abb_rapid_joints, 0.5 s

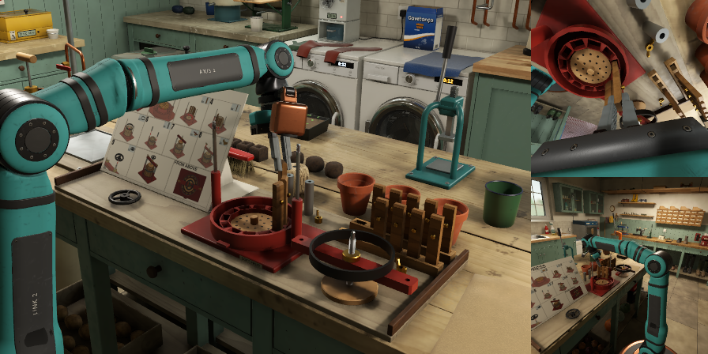R joints -14 2 90 -20 97 112, 644 67 173, -6 -37 -93, 99 -15 0, 11. Camera 15 -969 660, 45 80 -39, 87 -49 0
MoveAbsJ [-14.1,1.6,90.0,-20.4,96.8,111.8], vmax, fine, tool0;
g_MoveTo 10.7;

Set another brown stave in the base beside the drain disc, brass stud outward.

MoveAbsJ [-14.0,1.6,91.0,-20.3,95.9,112.2], vmax, fine, tool0;
g_MoveTo 0.0;
